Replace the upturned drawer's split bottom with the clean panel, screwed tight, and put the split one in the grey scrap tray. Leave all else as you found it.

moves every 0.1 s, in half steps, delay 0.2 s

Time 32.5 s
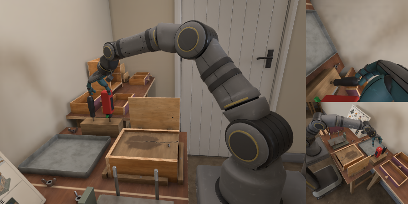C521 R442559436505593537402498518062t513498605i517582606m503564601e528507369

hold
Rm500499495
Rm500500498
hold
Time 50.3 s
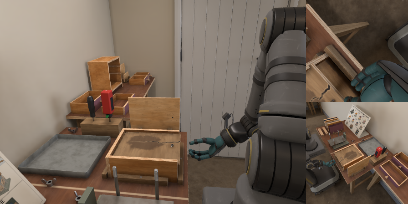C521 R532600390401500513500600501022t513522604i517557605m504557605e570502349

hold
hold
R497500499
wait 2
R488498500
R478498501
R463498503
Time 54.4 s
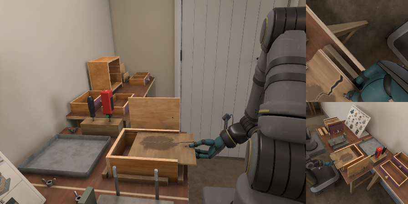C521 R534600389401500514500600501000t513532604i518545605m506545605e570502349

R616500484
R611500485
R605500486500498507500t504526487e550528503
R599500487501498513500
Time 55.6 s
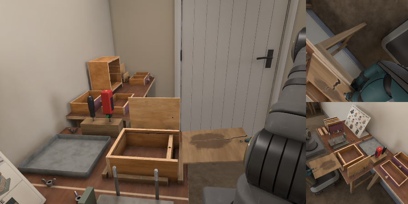C521 R577591384402484514484599502001t513530604i518543605m506544604e589511348

R378452517t505529485m499492496
R363460519
R357468520
R354474519500500500500
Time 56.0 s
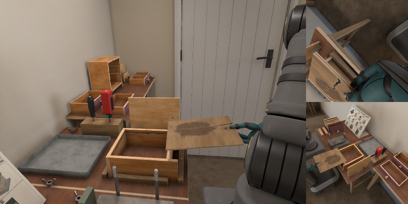C521 R562580386402484514484599502001t514530604i519543605m504544605e578501342

R351480519m501493497
R350486520501500497500
R348492521500500496500
R348496521e465492492
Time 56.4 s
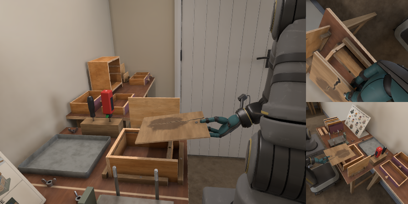C521 R537576389402484513484599502001t514530604i519543605m504544605e567495337

R346500522500500496500
R348500521500502496500
R348500521500502496500
R348500521500502496500
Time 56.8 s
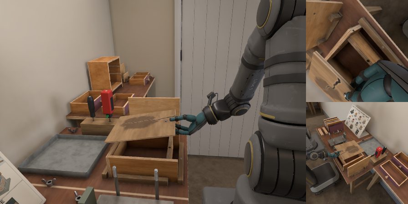C521 R512575393402487513487599502001t514530604i519543605m504544605e561494335

R348502521500502496500
R349502522499502494500
R355502521499502494500
R363502519498502492500
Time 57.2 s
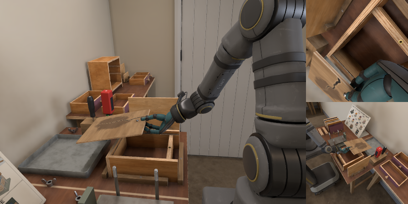C521 R486576396401490513490599501001t514530604i519543605m504544605e555495338

R372506518498502489500e462528543
R377510518498500485500
R381514518497500479500
R385518517496502472500
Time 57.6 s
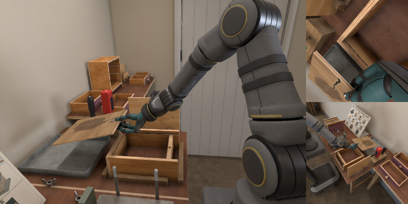C521 R464577399401496513496600500001t514530604i519543605m504544605e548498345

R390522517496502470500
R399524517498502469500
R409526515499502470500
R424530512499502475500
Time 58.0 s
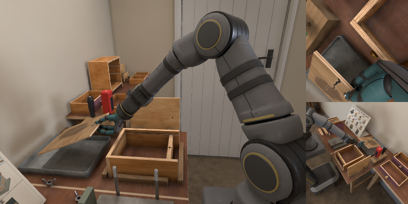C521 R445581402401512513511599497001t514530604i519543605m504544605e536504349

R445536509499502482500
R465540507
R484530505
hold
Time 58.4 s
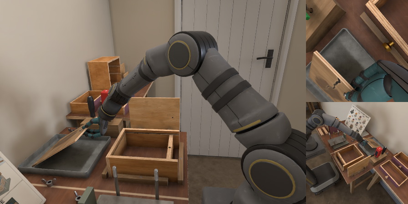C521 R432587403404526513525597496001t514530604i519543605m504544605e522511348

R498504501
hold
hold
hold
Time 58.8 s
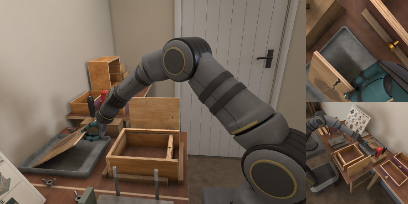C521 R431590404404526513526596496001t514530604i519543605m504544605e519514349

R503514498497500488500t503525488i497486493m499494497
R508528498496500472500t503523489i498488494m499495498
R510540497496500461500t502521490i497489495m500496498
R511542498497500458500t502520491i496490495
R509542499496500456500t501518492
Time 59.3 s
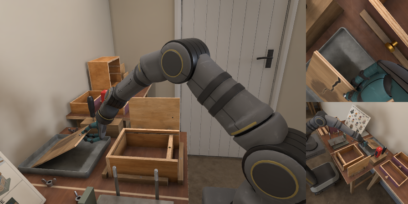C521 R432592404406532513532595495001t515530604i521543605m503544605e517515348

R506540499496500456500t501516494
R503536501495502455500t501515494
R500534500494502457500t501514494
R500534500494502457500t501514495m500493497
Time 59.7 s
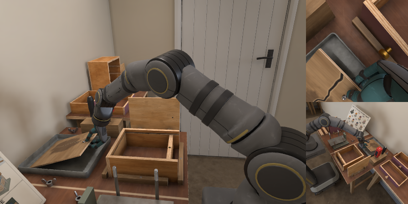C521 R434600404417555511554584493001t515533603i520546606m504546606e509523346

R500532500495500459500
R501524497496500470500t501513495
hold
Rt501513495
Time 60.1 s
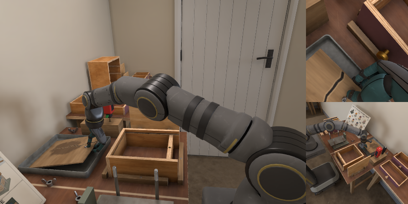C521 R434606404433574509573568489002t515533603i521548606m503547606e503537348

hold
hold
R506498499t501510497i497487496m500494497
R508492498t500503499i498496499m500498499
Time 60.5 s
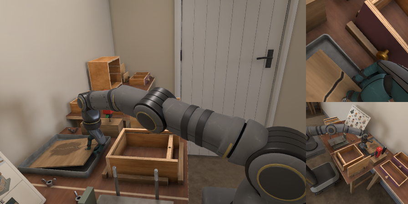C521 R435608403438578509577563489003t515532603i521550607m503547607e502544349

R512488497t500499500i500501500m500501500
R514486496t500499500m500502500
R514486496t500498500i501501500m500502500
R512484497t500498500i500502499m500502499
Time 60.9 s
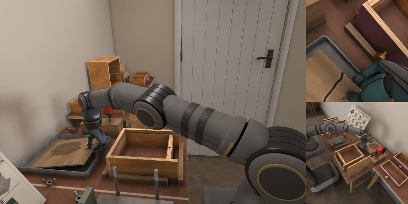C521 R436607403438578509577563489006t514531603i521551607m503549607e502541349

R511482498t500494500i500507499m501506499
R509476499t499490501i498509499m501511498
R509460499t499493501i498506499m501511498
R511446498i497501500m500507498
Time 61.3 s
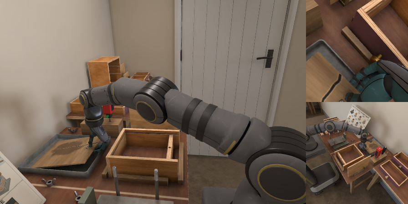C521 R438604403438578509578562489015t514527604i521555606m503554607e503537347

R511446498t499499500m500500499
R509454499i499499500m500497500
R506472499m500496500
hold
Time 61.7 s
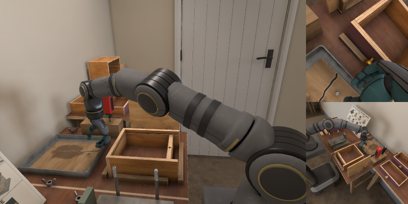C521 R439596403438578509577562489026t513521604i518559606m504561605e504532346

Rt500499500
hold
Rm500500501
hold
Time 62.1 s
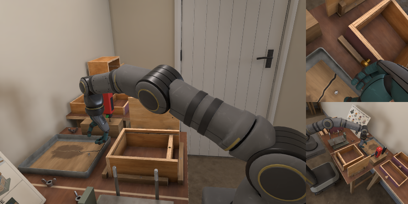C521 R440594403439578509578562489025t513521604i518558606m504558605e504530346

hold
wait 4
R526484501504496511500i500499500m500499500
R555468503510494522500
R592450503516490537500
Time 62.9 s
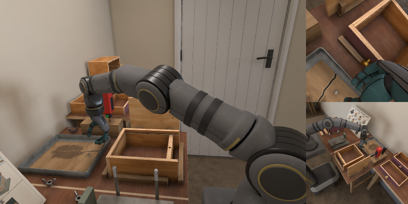C521 R440594403439578509578562489025t513521604i518558606m504558606e504530346

R614444501523486544500
R633448502529484546500
R644460502536484542500
R648478505539484535500
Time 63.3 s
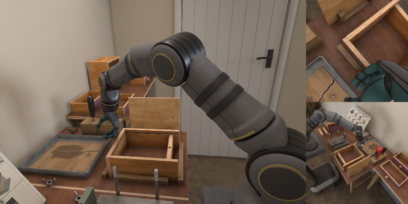C521 R451587404425565511565576498024t513521604i518557606m504558606e516510339

R647492508542484529500
R642502511542486522500
R633506511541488516500
R628508510540488514500
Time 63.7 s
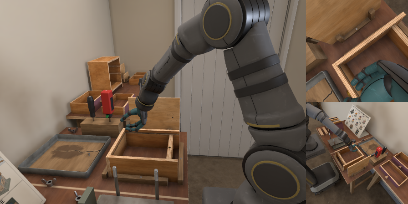C521 R475580404411542515545587521024t513520604i518557606m504557606e538495333

R631510510541488516500
R639510513546488520500e541500516
R644506518550488519500e542508536
R645506520553488520500e542518557
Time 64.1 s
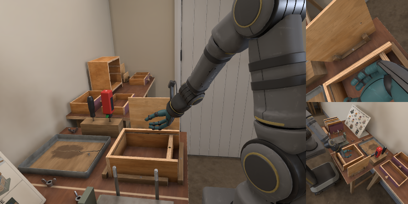C521 R498581406406529517534583544024t513520604i518557606m504557606e549492331

R630510529556486516500
R611516540558488513500
R584524562566490506500
R562532580574492504500
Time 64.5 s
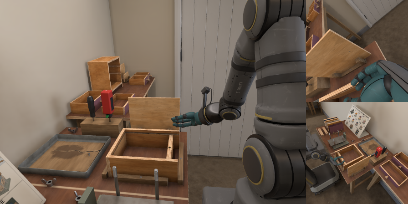C521 R521582409402513516521570569024t513520604i518557606m504557606e556495339

R540538597580494498500
R522540603581496497500
R510536593571500496500
R503528574556500498500
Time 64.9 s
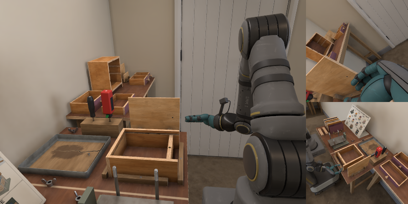C521 R534586421401504514514537592024t513520604i518557606m504557606e562508358

R501518546534502499500
hold
R497502506504500500500
hold
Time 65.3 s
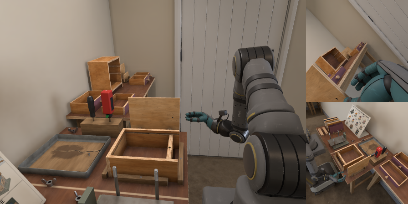C521 R536592435401500514514502599024t513520604i518557606m504557606e565524370

hold
hold
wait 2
R496498500
hold
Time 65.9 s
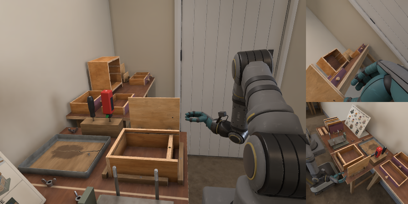C521 R536592436401500514514500599024t513520604i518557606m504557606e565525370

hold
hold
R497500499
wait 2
R484500500
R467502503
R446502503
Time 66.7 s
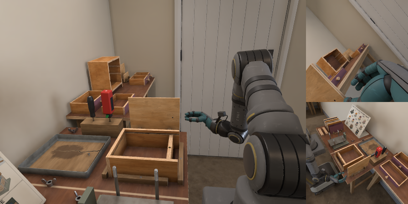C521 R536592436401500514514500599024t513520604i518557606m504557606e565525370

R433502504
R424502504
R422500505
R424500504
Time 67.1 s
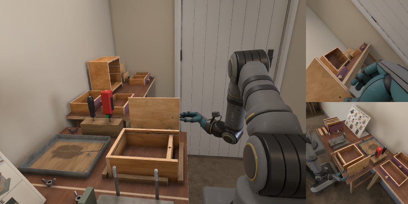C521 R529592437401500514514500599024t513520604i518557606m504557606e562525371

R431500505
R442500503500502500500
R453500502
R470500501
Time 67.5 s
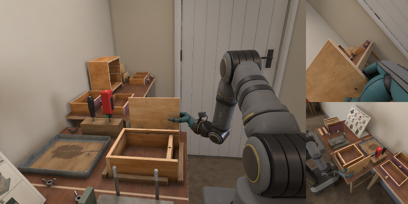C521 R516592437401500514514500599024t513520604i518557606m504557606e557525371

hold
hold
Rt500502501i500496500m500496500
Rt500504501i500494500m500494500
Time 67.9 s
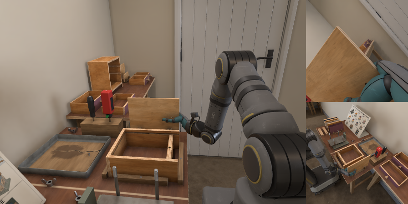C521 R510592438401500514514500599024t513520604i518557606m504557606e555525371

R497498499t500505500i500494500
Rt500507500i500494500m500494500
Rt500507499i500494499m500499499
Ri500499499
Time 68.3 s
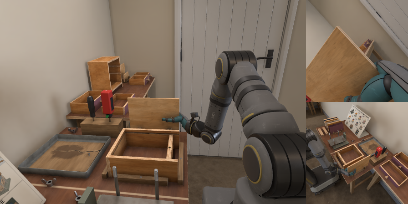C521 R510592438401500514514500599016t513523605i518553606m504553606e555525371

Rt500505500
Rt500504500
Rt500504500
Rt500505500i499500500
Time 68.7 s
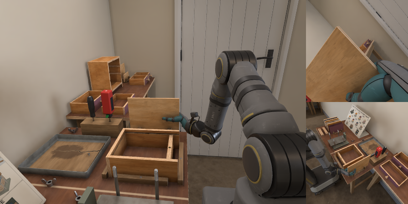C521 R510592438401500514514500599009t513530604i518552605m504552605e555525371

Rt500501500i500499500
Rt500506497i499495498m500498499
Rt502515493i499488496m500494498
Rt503524486i499482492m500491496
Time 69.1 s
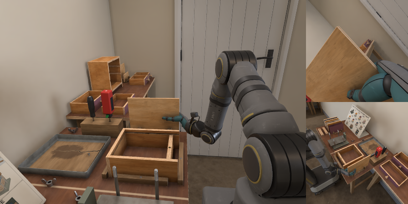C521 R510592438401500514514500599004t513535604i518552605m504553605e555525371

Rt503523487m500491496
Ri500483492m500491496
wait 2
Ri495484493
hold
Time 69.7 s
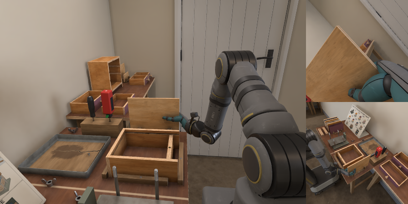C521 R510592438401500514514500599000t514537603i522549605m504551604e555525371

hold
R498482497
R501464497497500499500
R514438496483498503500
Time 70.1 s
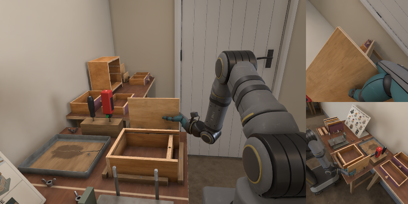C521 R510592438401500514514500599000t512537603i514550604m503551604e555525371

R534422492463498508500
R554414490441496513500
R566414487425494518500
R578420483417492520500
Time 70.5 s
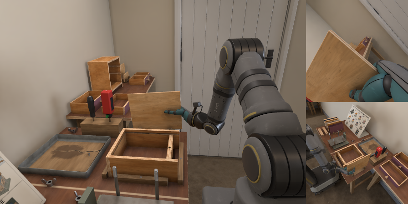C521 R513582437401499513513513598001t510537603i514549604m503551604e556517366

R585430474415492521500t508524487
R591458454420494518500
R599486432428494516500
R605510410436494514500t505524487i503484493m500494498
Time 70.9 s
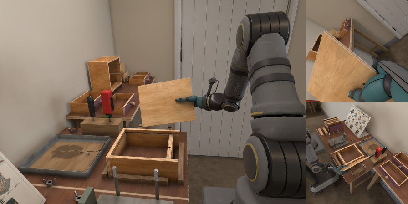C521 R526569434401493510505557582000t512536603i514549604m503549604e560504354

R608522399441494513500
R609528393443494514500
R610532391442494515500t503525486i498485493
R612532390442492515500
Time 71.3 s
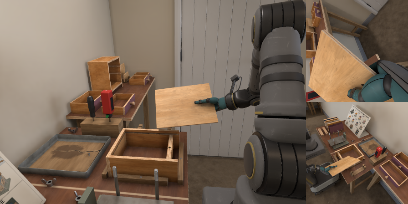C521 R544570419401490511498583555001t514536603i520548604m503550604e564500348

R609532389443492514500
R605532394446492515500e552526514
R593536401451494515500
R564552419462494510500
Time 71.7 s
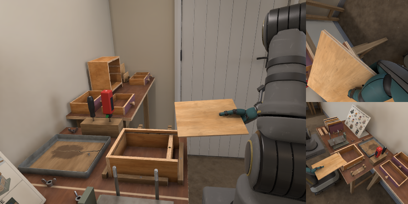C521 R563576401402486513489596525001t513536603i518549604m503550604e570501348

R531570441476496507500
R502588460
R488592470
R484580479
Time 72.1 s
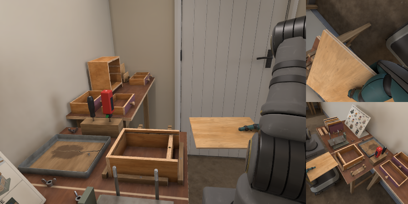C521 R574585388402483514483599504001t513536603i518549604m503550604e578507351

R485562486
R490536490
R494518494
hold
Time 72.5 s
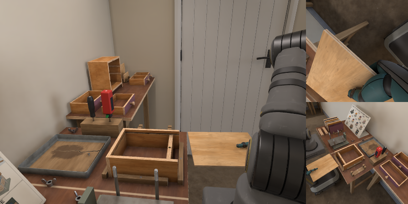C521 R572598384402483514483598503001t513536603i518549604m503550604e582514357

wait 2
Rt502521490i499487495
Rt502517492i499490496m501495497
Rt501514494i499492497m501496498
Rt501512495i499493497m501497498
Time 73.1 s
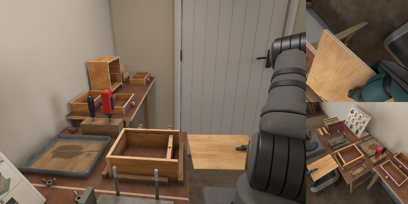C521 R571600384402483514483599503001t513536603i518549605m503550604e582515358

Rt501510496i499494498m500497499
Rt501509497i499495498m500497499
Rt501508497m500497499
hold
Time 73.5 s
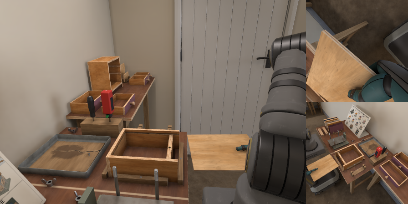C521 R571600384402483514483599503002t513536603i518549605m503551604e582515358

Rt501507497
Ri500495499m500498499
R491498501498502501500t501506498
R481498504496506500500i500496499
R472498504496510500500
R468498505496510500500
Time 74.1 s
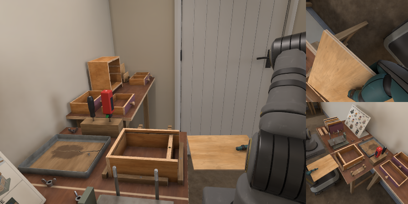C521 R571600384402483514483599503002t513535603i517550605m503551604e582515358

R468496505496512500500
R466496506495512499500
R472496504495510499500
R480498502
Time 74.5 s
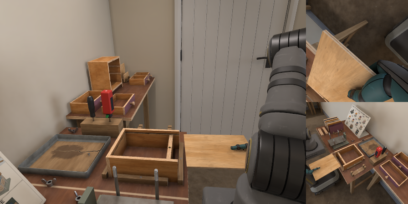C521 R567599385403483520483599501003t513535604i517550605m503551604e580513357

hold
hold
hold
R496500500
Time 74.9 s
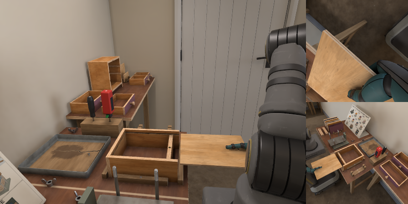C521 R563599386404484524484599500003t513535604i517550605m503551604e578511356

R491500501
R488498503
R485498502503500501500
R485498502
R485500502
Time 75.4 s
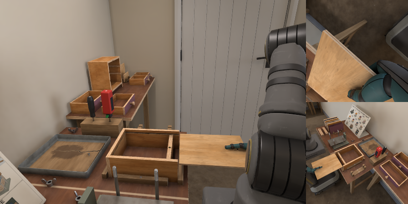C521 R562599386404484524484599500003t513535604i517550605m503551604e578511356

R486498504
R483498503
hold
R491498501
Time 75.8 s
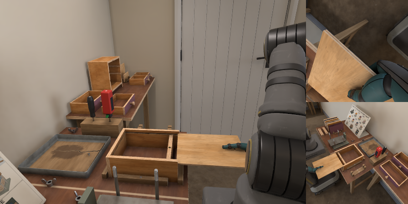C521 R560599386404484524484599501003t513535604i517550605m503551604e577511356

hold
hold
hold
R485500502
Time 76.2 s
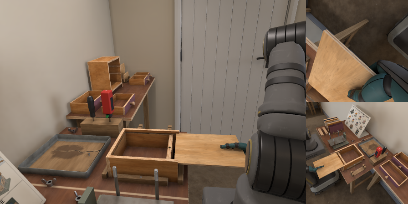C521 R559599386404484524484599501003t513535604i517550605m503551604e576510356

R470500504
R453500506501498497500
R442500508500498496500
R433500508500496493500
R428500511499494491500
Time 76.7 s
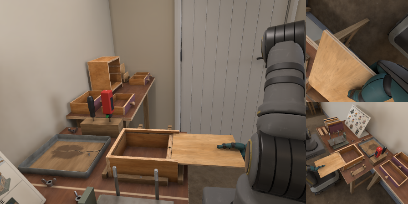C521 R555599387404484524484599501003t513535604i517550605m503551604e575509356

R425500511499494491500
R425500511499494491500
R425502511499496491500
R425502511501494490500
